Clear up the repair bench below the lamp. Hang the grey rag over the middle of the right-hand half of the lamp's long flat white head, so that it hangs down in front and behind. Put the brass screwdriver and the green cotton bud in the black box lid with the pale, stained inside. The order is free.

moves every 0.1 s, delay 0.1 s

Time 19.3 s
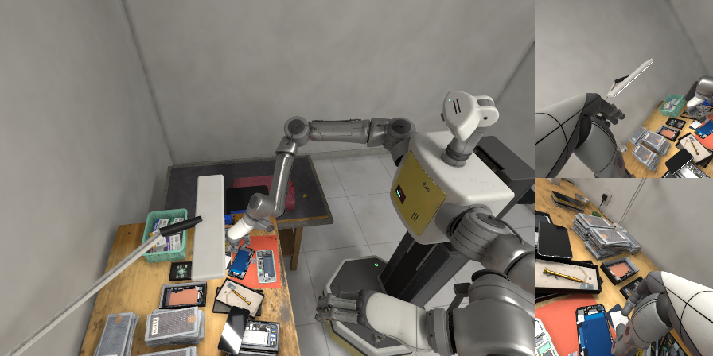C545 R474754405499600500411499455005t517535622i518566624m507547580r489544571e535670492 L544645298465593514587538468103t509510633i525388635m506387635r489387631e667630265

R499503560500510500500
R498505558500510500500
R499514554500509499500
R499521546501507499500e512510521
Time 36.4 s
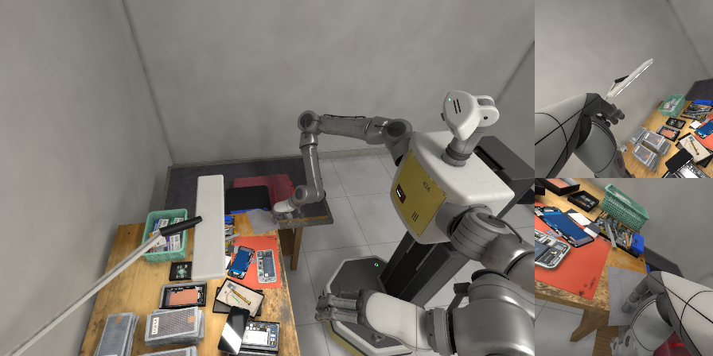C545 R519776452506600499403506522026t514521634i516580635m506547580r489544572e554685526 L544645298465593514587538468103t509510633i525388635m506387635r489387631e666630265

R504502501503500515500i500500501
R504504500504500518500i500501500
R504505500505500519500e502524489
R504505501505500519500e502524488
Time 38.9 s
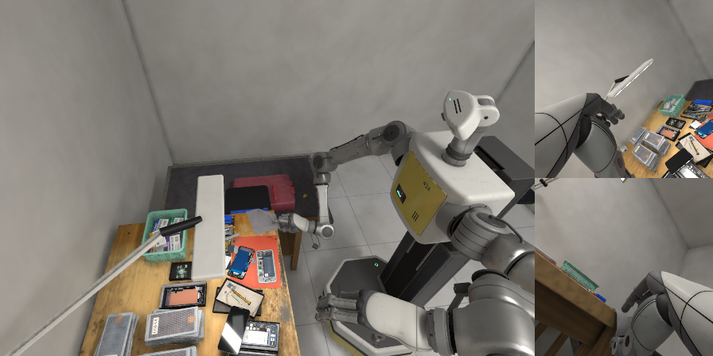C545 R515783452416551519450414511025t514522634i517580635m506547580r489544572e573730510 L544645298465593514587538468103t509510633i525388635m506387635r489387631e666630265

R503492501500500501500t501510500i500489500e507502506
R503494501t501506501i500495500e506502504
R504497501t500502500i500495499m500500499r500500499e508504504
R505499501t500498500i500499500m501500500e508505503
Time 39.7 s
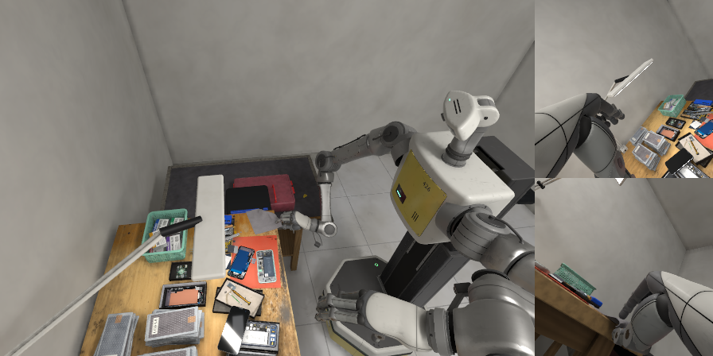C545 R518779452416550519451413511007t516534634i517566635m507547580r489544571e579732514 L544645298465593514587538468103t509510633i525388635m506387635r489387631e666630265

R504499501t499500500r500500501e508505503
R503498501t500504499i501496499m500500499r500500499
Rt501513496i502488496m500500496r500500497
Rt501516495i502485495r500500497
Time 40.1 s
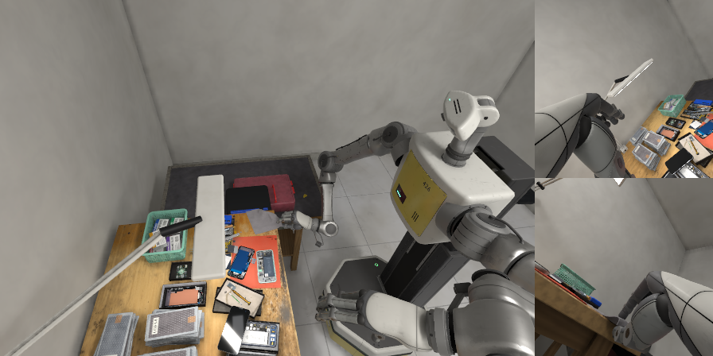C545 R519779452415550519451413511002t516537634i517564635m506547580r489544571e582734515 L544645298465593514587538468103t509510633i525388635m506387635r489387631e666631265

Rt500511496m500500497r500500497
Rt500511497m500500497r500500497
Rt501511496m500500497r500500497
Rt501512496i502490496m500500497r500500497
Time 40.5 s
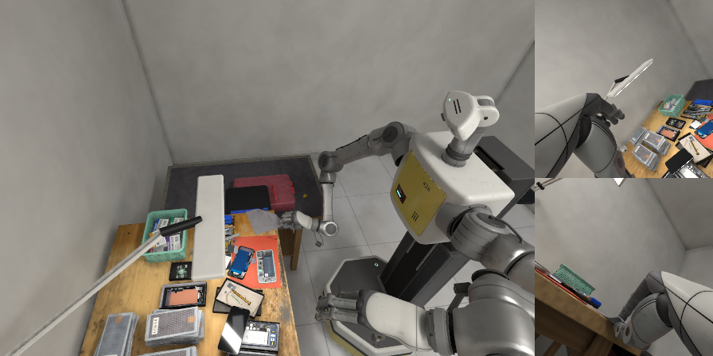C545 R519779452415550519451413511000t517542632i518558633m507547575r490544567e582734515 L544645298465593514587538468103t509510633i525388635m506387635r489387631e666631265

Rt501512496i502489496m500500497r500501497
Rt501512496m500500497r500501497
Rt501512496m500500497r500501497
R501498501t501513496m500500497
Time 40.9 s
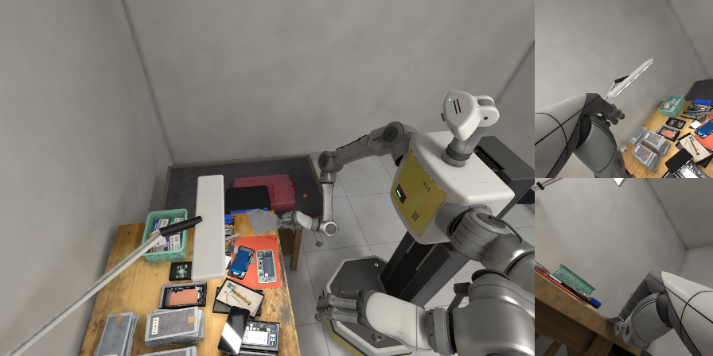C545 R519779452415550519451413511000t517542633i518558634m507547572r489545563e582734515 L544645298465593514587538468103t509510633i525388635m506387635r489387631e666631265

R500490501t501513495i502488495m500501497r500501498e504499504
R499479501t501513495e508499509
R497468500500499500500t501513495m500501499r499502499e511498513
R494460500t501513495e505493515
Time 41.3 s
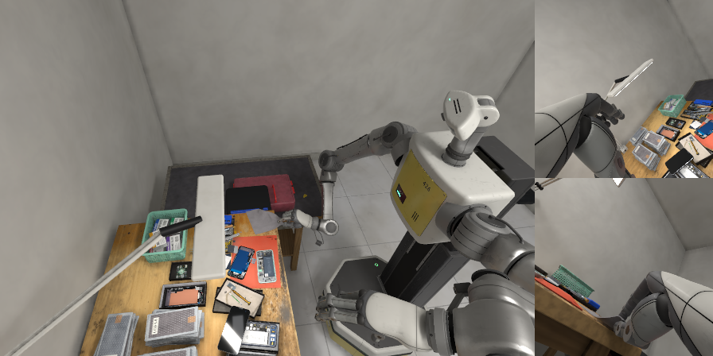C545 R518775452416550519451413511000t517543633i518558634m507548568r489546561e584734517 L544645298465593514587538468103t509510633i525388635m506387635r489387631e666630265

R489452500500498500500t501513495e493484516
R485446500500496499500t501513495e484476517
R482443500499495499500t501513495e481472517
R482443499499495499500t501513495e481471515
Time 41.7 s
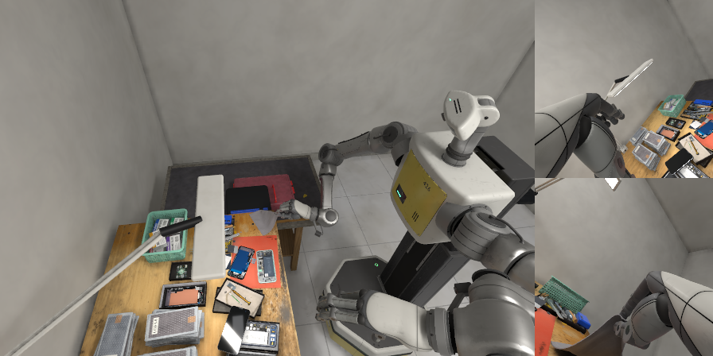C545 R514756452416551516450414509000t517543633i518558634m507549568r489547560e582728524 L544645298465593514587538468103t509510633i525388635m506387635r489387631e666630265

R482444499500496499500t501513495e481471512
R482444499500496499500t501513495e482471510
R479444498500496499500t501513495e481470508
R477445497500496499500t501513495e480470506
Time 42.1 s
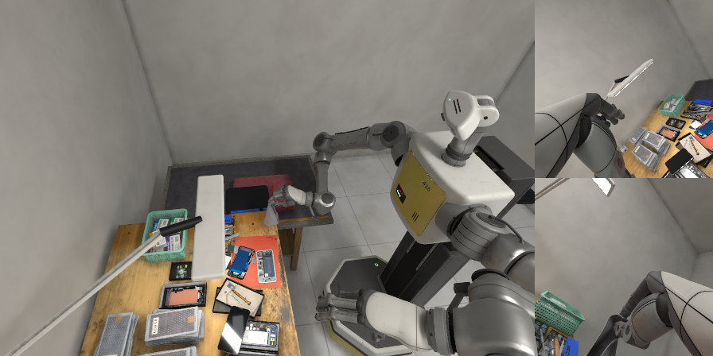C545 R506733451416554511447416507000t517543633i518558634m507549568r489547560e575716529 L544645298465593514587538468103t509510633i525388635m506387635r489387631e666630265

R475446495500496499500t501513495e479469503
R474448495500496499500t501513495e480469502
R473448494500497500500t501513495e480470500
R472449494500497500500t501513495e480470497
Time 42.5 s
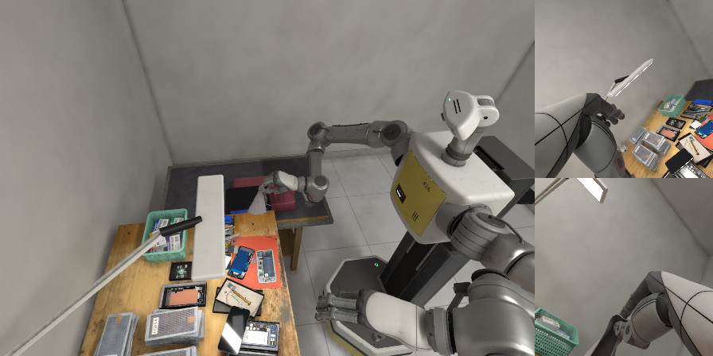C545 R496712449417555506445417503000t517543633i518558634m507549568r489547560e567703531 L544645298465593513587538468103t509510633i525388635m506387635r489387631e666630265

R470450492499497499500t501513495e479468495
R468452492499497499500t501513495
R468452492500497499500t501513495
R468452492500497499500t501513495e483471492
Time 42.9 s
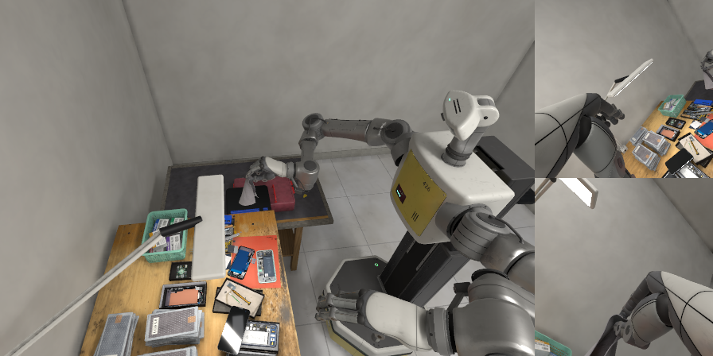C545 R483692445418557503443418502000t517543633i518558634m507549568r489547560e558691529 L544645298465593513587538468103t509510633i525388635m506387635r489387631e666630265

R468451492500497499500t501513495e483469491
R467451492499497500500t501513495e484470490
R467452492499497500500t501513495e485473488
R467452492500497499500t501513495e485471486
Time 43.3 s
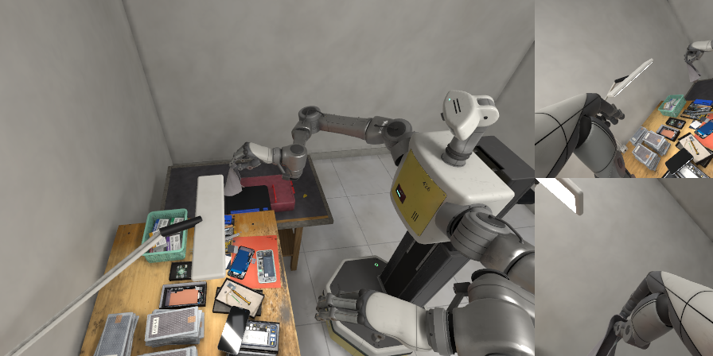C545 R470672441419558500442419499000t517543633i518558634m507549568r489547560e551678525 L544645298465593513587538468103t509510633i525388635m506387635r489387631e667630265

R468452490500497499500t501513495e484472482
R470451488500497500500t501513495e484473479
R472451485499497500500t501513495e485474477
R474451482499497499500t501513495e484471474
